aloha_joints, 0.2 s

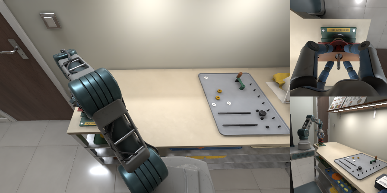R joints -77 41 33 78 1 68 -8, 462 432 149, 1 0 -100, 72 69 1, 48, tips 0 -34 156, 34 0 156, 0 34 156, -34 0 156. Torso joints 589. Base. Head -3 52. Camera 14 159 735, 62 -3 -78, -5 -100 0
[-1.350, 0.709, 0.579, 1.364, 0.013, 1.191, -0.136, 0.30, 0.000, -0.034, 0.156, 0.034, 0.000, 0.156, 0.000, 0.034, 0.156, -0.034, 0.000, 0.156, 0.589, 0.000, 0.000, 0.000, -0.050, 0.899]

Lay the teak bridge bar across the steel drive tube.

[-1.352, 0.713, 0.585, 1.374, 0.012, 1.180, -0.136, 0.33, 0.000, -0.037, 0.156, 0.037, 0.000, 0.156, 0.000, 0.037, 0.156, -0.037, 0.000, 0.156, 0.588, 0.000, 0.000, 0.000, -0.049, 0.900]
